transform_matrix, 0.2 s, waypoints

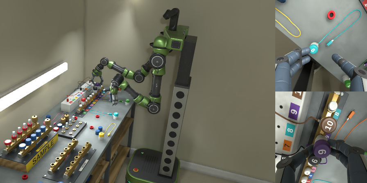R 661 -112 123, -6 -4 -100, -90 -43 7, 28, tips 0 -22 144, 12 22 146, -12 22 146. L 401 203 143, 0 0 -100, 64 -77 0, 49, tips 0 34 145, 12 -32 146, -12 -33 146. Base. Camera -162 2007 1119, 18 -89 -41, -96 -24 10
right matrix: 0.432 -0.900 -0.056 0.661 -0.902 -0.430 -0.036 -0.112 0.008 0.067 -0.998 0.123; gripper: 0.028; thumb: 0.000 -0.022 0.144; index: 0.012 0.022 0.146; middle: -0.012 0.022 0.146
left matrix: 0.765 0.644 -0.002 0.401 0.644 -0.765 -0.005 0.203 -0.004 0.002 -1.000 0.143; gripper: 0.049; thumb: 0.000 0.034 0.145; index: 0.012 -0.032 0.146; middle: -0.012 -0.033 0.146
base: 0.000 0.000 0.000

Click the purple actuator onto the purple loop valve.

right matrix: 0.425 -0.903 -0.060 0.663 -0.905 -0.424 -0.026 -0.111 -0.002 0.065 -0.998 0.121; gripper: 0.013; thumb: 0.000 0.011 0.128; index: 0.012 -0.011 0.129; middle: -0.012 -0.009 0.131
left matrix: 0.765 0.644 -0.002 0.401 0.644 -0.765 -0.005 0.203 -0.004 0.003 -1.000 0.143; gripper: 0.050; index: 0.012 -0.033 0.146
